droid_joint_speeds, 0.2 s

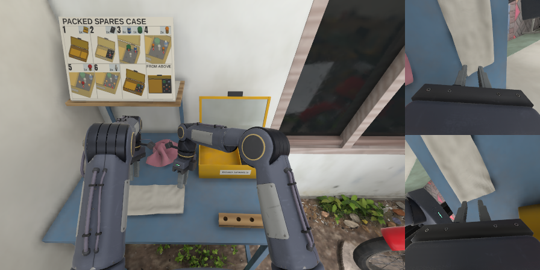R joints -22 64 12 64 -7 80 -29, 456 85 76, -42 15 -89, 81 -38 -45, 25. L joints -12 57 -39 65 3 90 -122, 491 296 78, -50 4 -87, -82 31 48, 25. Torso joints 474. Base. Head 0 41. Camera 58 1 696, 75 0 -66, 0 -100 0

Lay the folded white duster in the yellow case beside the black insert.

[-0.10, -0.37, -0.15, 0.64, 0.08, -0.60, 0.65, 0.76, -0.21, -0.14, 0.12, 0.27, -0.12, -0.27, -0.24, 0.76, 0.000, 0.000, 0.000, 0.00, 0.00, 0.00]
